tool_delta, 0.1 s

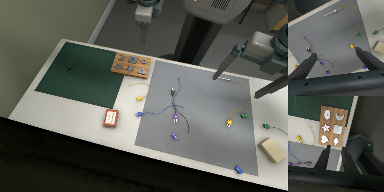R 14 433 449, 0 100 0, 18 0 98, 36. L 313 389 226, 0 100 0, 88 0 -48, 128. Base. Camera 1359, 2 91 42, 100 -3 0

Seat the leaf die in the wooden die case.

done
